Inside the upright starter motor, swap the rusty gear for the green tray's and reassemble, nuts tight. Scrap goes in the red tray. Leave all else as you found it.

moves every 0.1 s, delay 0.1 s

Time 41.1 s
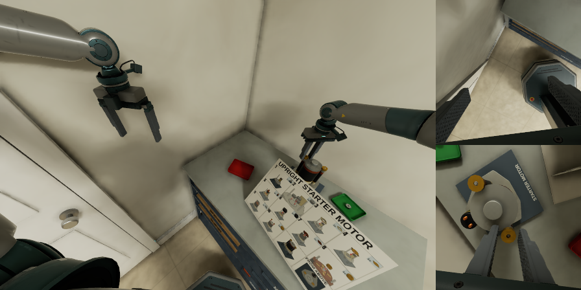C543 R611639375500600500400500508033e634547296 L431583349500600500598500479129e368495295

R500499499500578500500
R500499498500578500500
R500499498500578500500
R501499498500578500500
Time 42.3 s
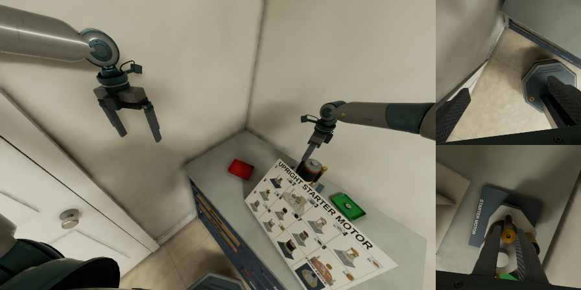C543 R611639375500600500566500575023e631541297 L431584349500600500598500479129e368495295

R501498499500437500500
R500498499500427500500e500509501
R501498499500423500500
R500498499501423500500
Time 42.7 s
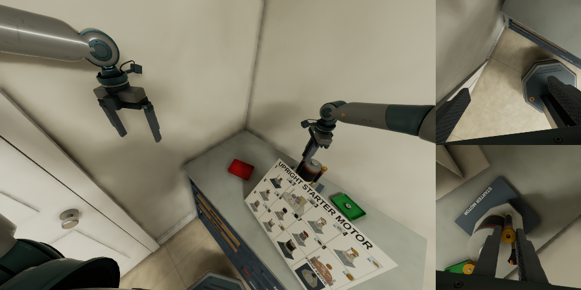C543 R611639375500600500510500599023e632542297 L431584349500600500598500479129e368495295

R500498499501422500500
R501498499501422500500
R501498499500422500500e499506501
R501497499501422500500
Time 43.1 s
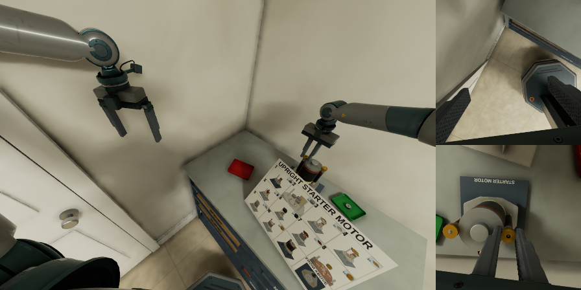C543 R611639375500600500434500575023e633545296 L431584349500600500598500479129e368495295

R500497499501422500500
R500497499501422500500
R500497499500422500500
R500497499500422500500
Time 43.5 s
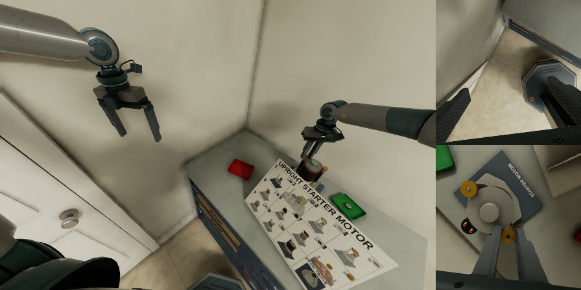C543 R611639374500600500400500501023e634546295 L431583349500600500598500479129e368495295

R500497499500422500500e499506501
R500497499500422500500
R500497499500422500500
R500497499500421500500
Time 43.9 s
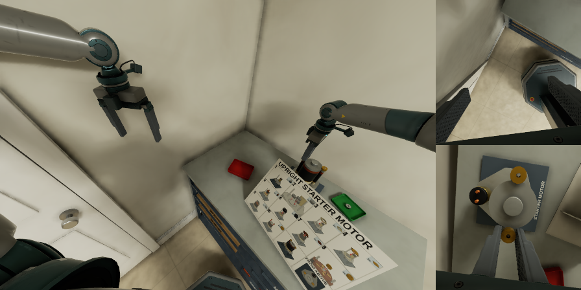C543 R611639375500600500432500427023e634549295 L431584349500600500598500479129e368495295

R500496499500421500500e499503500
R501496499500422500500e498503502
R501496499500422500500e498503502
R500496499500422500500e498504502
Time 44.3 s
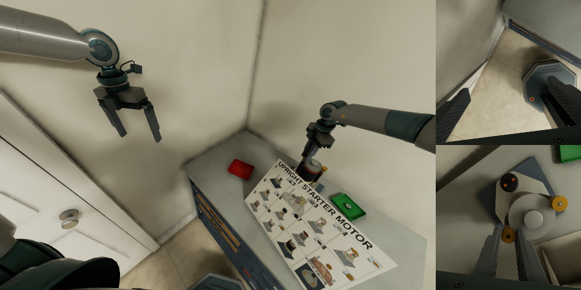C543 R611639375500600500509500400023e635550295 L431584349500600500598500479129e368495295

R500496499500422500500e498504502
R500496499500422500500
R500496499500422500500
R500497498500426500500
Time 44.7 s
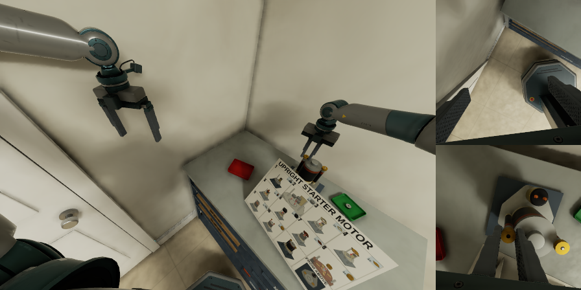C543 R611638375500600500580500439023e635551294 L431583349500600500598500479129e368495295

R500500498500445500500
R501500498500467500500
hold
hold
